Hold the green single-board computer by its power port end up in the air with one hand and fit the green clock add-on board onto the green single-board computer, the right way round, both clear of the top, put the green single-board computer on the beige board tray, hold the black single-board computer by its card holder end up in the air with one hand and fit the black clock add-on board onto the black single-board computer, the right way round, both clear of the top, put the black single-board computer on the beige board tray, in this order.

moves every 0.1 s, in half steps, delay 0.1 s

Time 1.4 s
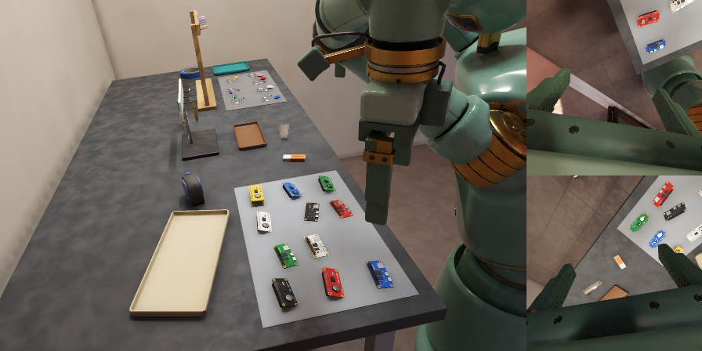C532 R543568461500600501454501411110e588531514 L531564339500600500547500588110e530535407

hold
L501500499
L501500499500502500500
R503498500 L503502497499504499500
R503498500 L505504494497508497500
L507506493496510496500
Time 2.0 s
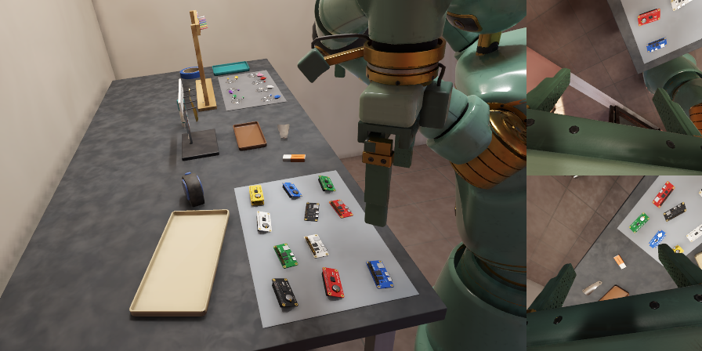C532 R543568461500600501454501411110e588531514 L532564339501600499549501587110e529536407

L507506490493512496500
L507508487491516495500
L507510484491520492500
L508512480490522490500
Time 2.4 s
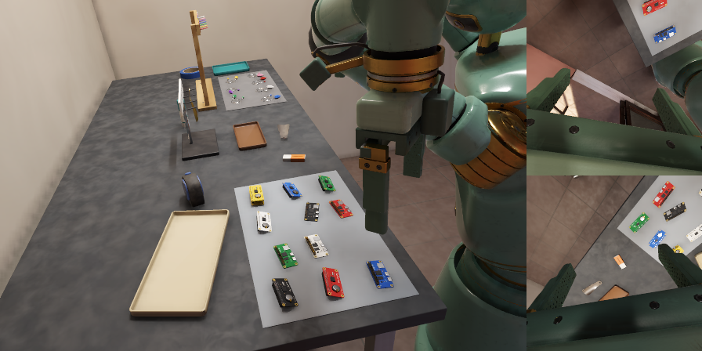C532 R543568461500600501454501411110e588531514 L533566336504600493558503581110e528537407

L511512477487524488500e492514506
L512512476485526486500
L510512471485528486500
L512510467484530485500
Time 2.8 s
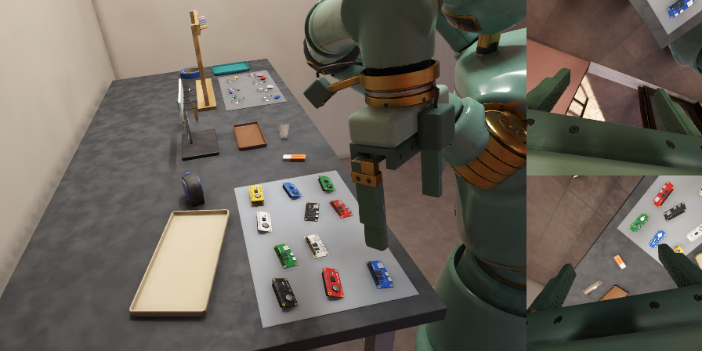C532 R543568461500600501454501411110e588531514 L535569331511598482573504568110e526541408

L512510464481532482500
L512508461478534479500
L513506457478536477500
L511502453477536475500
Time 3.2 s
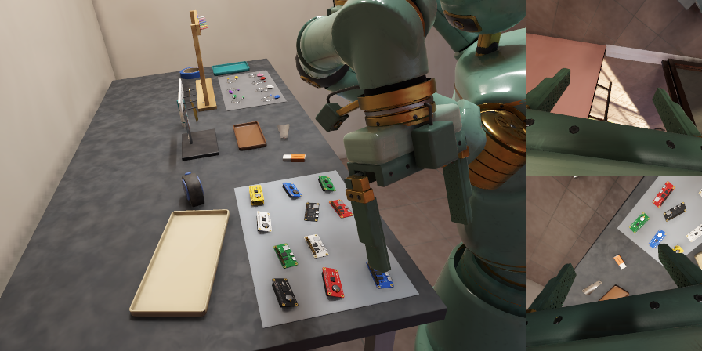C532 R543568461500600501454501411110e588531514 L537571323518592465588500548110e522546409

L511498450474536473500
L511492450472536468500
L513486449472536466500
L513480449469536463500
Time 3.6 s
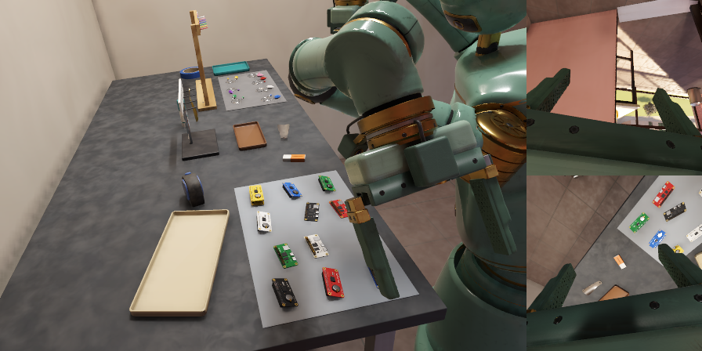C532 R543568461500600501454501411110e588531514 L539571312525579443596486523110e519553410

L513472449466534457500
L511464453465530453500
L511456456463526452500
L512448461460524449500
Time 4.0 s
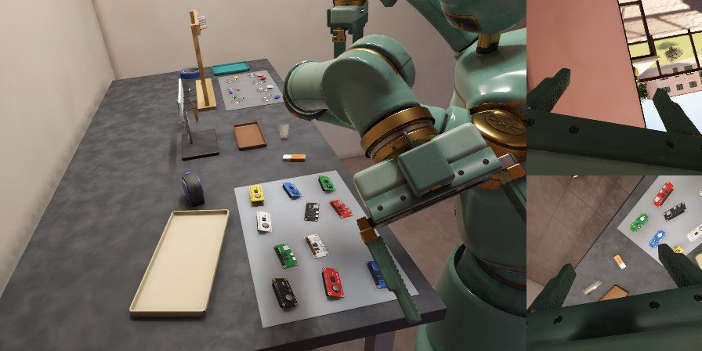C532 R543568461500600501454501411110e588531514 L541565301530553420591459506110e516561412

L512438470459520445500e489554506
L512430481457514441500e489558503
L514422491456508439500e490558502
L514416505453502439500e491558497
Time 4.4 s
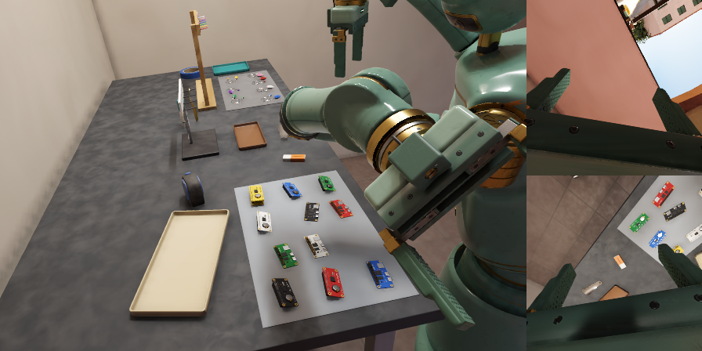C532 R543568461501600501454501411110e588531514 L543551296532513406567427513110e514572413

L516412518450494439500e493560496
L514412529446486441500e494562486
L513412539443480444500e494564478
L511416549440474450500e493566463
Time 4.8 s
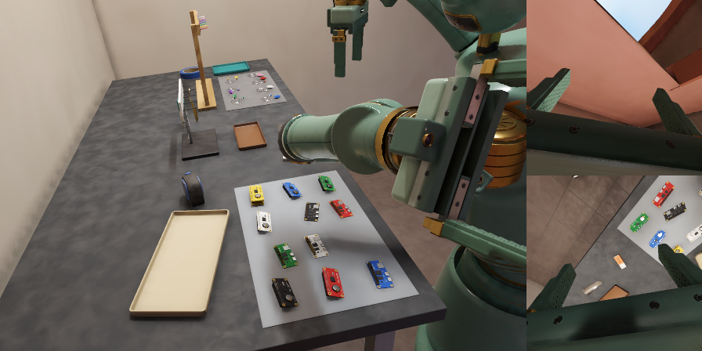C532 R543568461500600501454501411110e588531514 L546532300533463413529416547110e512584411

L509420555436472457500e494566445
L510428559430470464500e495566424
L512438560424472470500e500564404
L513452562421474476500e506558388
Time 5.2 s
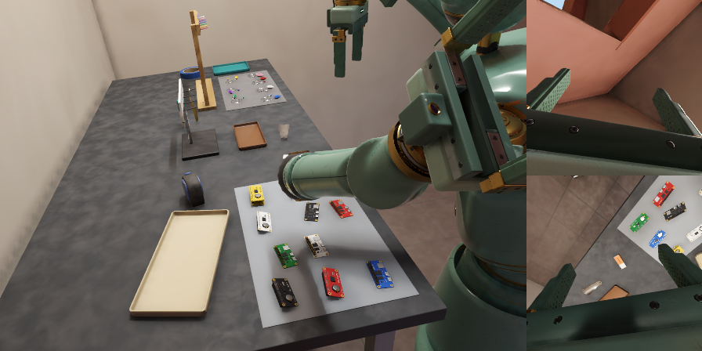C532 R543568461500600501454501411110e588531515 L548516312529419450493446584110e511597400

L519464567419476479500e517550374
L522476573416476476500e527538366
L518486583414476474500e537522367
L506490593413474470500e547508368
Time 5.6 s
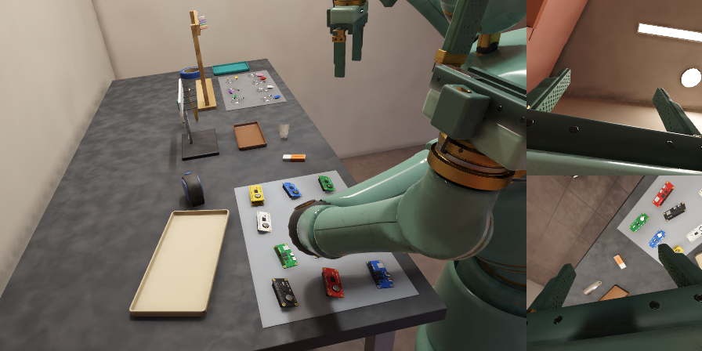C532 R543568461500600501454501411110e588531515 L552510327517402510471505596110e514607375

L482494601412470462500e553490371
L449498601416466449500e557472381
L415508590420458436500e562456388
L388520570425448425500e567444396
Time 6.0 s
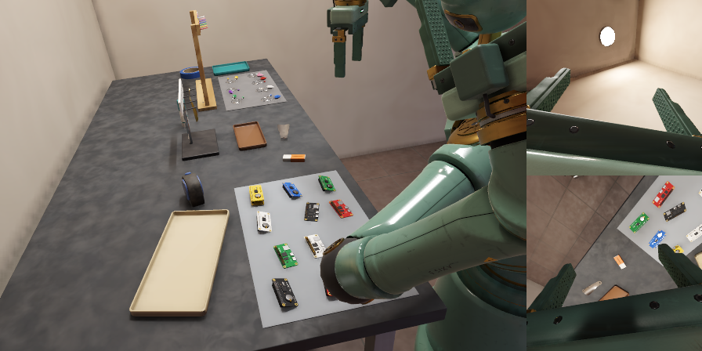C532 R543568461500600501454501411110e588531515 L544509348479428566465569564110e524606349

L370534537434436419500e571432407
L365548497442424418500e571424421
L374558464445414421500e570420434
L398556451450420434500e561426450
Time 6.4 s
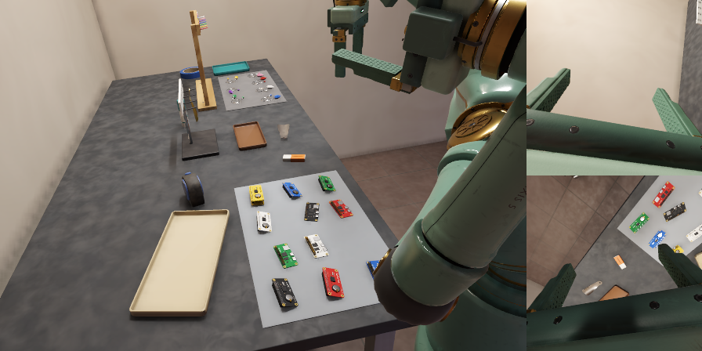C532 R543568461501600501454501411110e588531515 L517517354421493560500599512110e538593330

L424552464459442450500e546446472
Re500500500 L441550499471470464500e518470490
L449550537478496474500e500488503
L455550565485514481500e485500508
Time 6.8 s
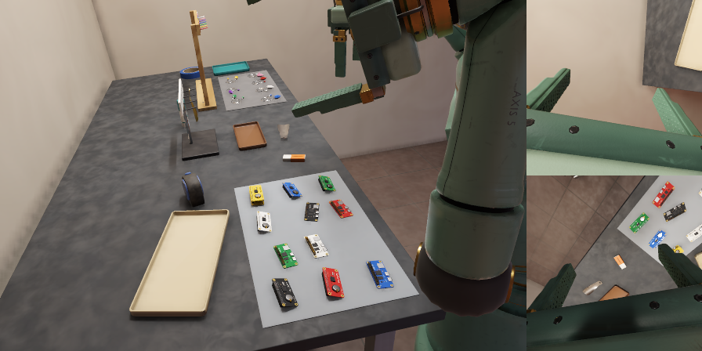C532 R544568461500600501454501411110e588531514 L500529351410535527534594489110e547581323

Re501496499 L463548583488522483500e478502515
Re501500499 L470546587488526483500e474502516
L474546589488526486500e474500516
Re501500501 L480544588488526486500e475498518
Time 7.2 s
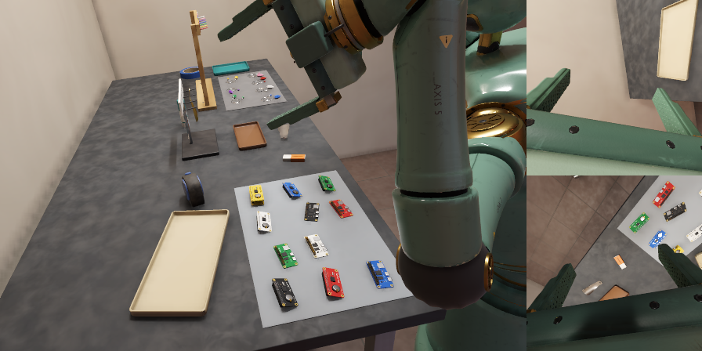C532 R543568461501600501454501411110e589530514 L492540368421550535542586473110e544581326

L489542588488526486500e476492516
L493542584490526488500e479490516
L495544581490526488500e479492516
L500544576490524488500e481492515
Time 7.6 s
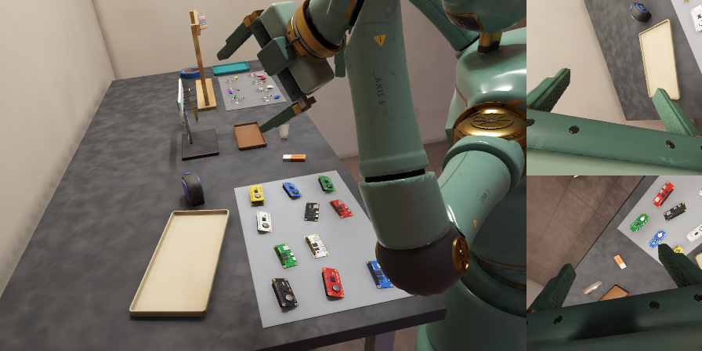C532 R543568461500600501454501411110e589530514 L489550386434561544544579457110e539580329

L504542572488522489500e482486516
L508540565488520489500e483488515
L510540559488518489500e485486513
L512540555490518490500e488484513
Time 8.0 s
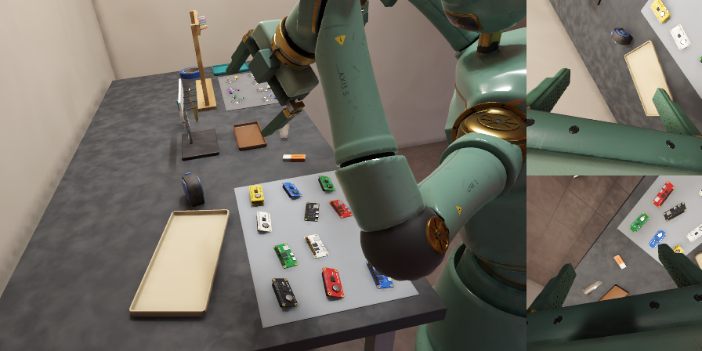C532 R543568461500600501454501411110e589530514 L490560401447571547543570443110e535578333

L511540549490516490500e490486510
L513538542490514490500e490484510
L512540534487514491500e492486509
L511544524487512491500e495490506
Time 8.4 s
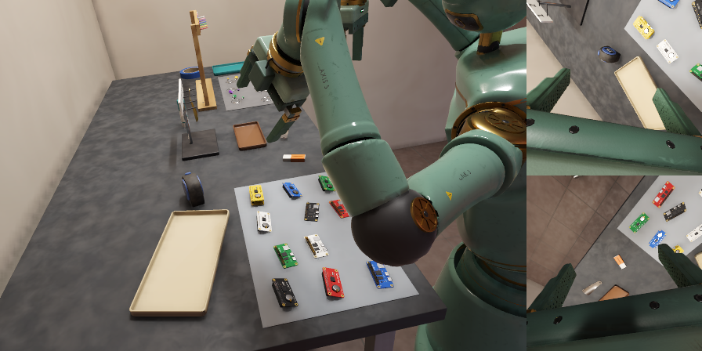C532 R543568461501600501454501411110e589530514 L492569412458578546540561432110e532575336

Re501500499 L510548512484510491500e500490503
L510552498481510488500e504494501
Re500502500 L509556484480510486500e503496497
L509558473477508487500e508500494
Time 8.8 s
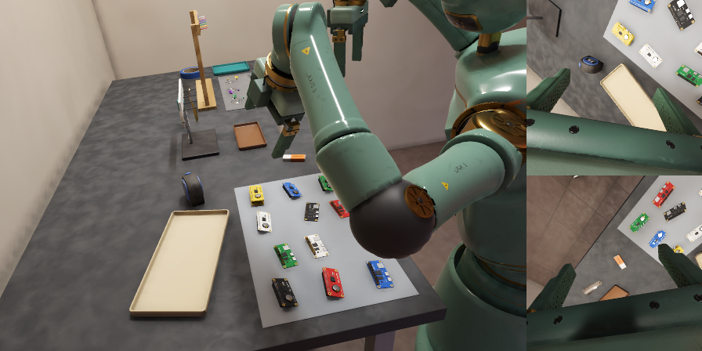C532 R543568461500600501454501411110e589530514 L493580413468587538539548422110e532573337

L510560463474508487500e508502494
L511558456474508484500e510508490
L511556450475508485500e510508493
L513554449477510484500e512510490
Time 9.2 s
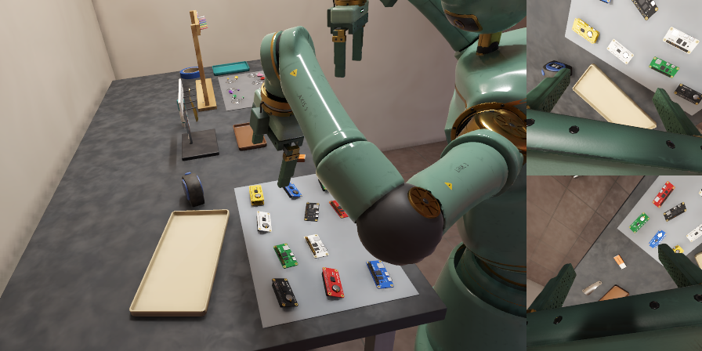C532 R543568461500600501454501411110e589530514 L495594405480595522538529412110e534573335

L515548449477510484500e512510490
L515542451480508486500e508510491
L514536459483508486500e508510491
L513530466487508488500e505506491
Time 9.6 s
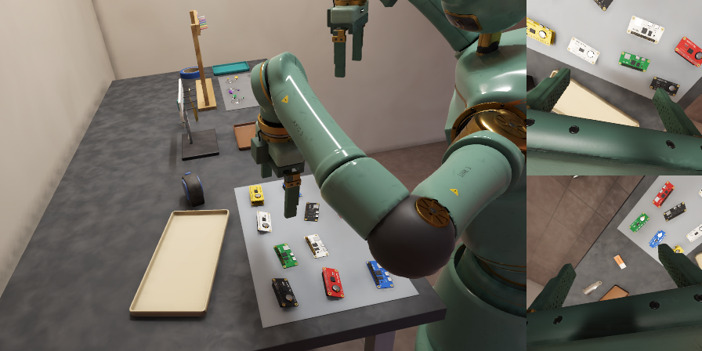C532 R543568461501600501454501411110e589530514 L498604394492599508534510406110e536576332

L510522471490506490500e505506491
L509516478491504492500e503504494
L505510486494504495500e501502496
L503506491e501502496
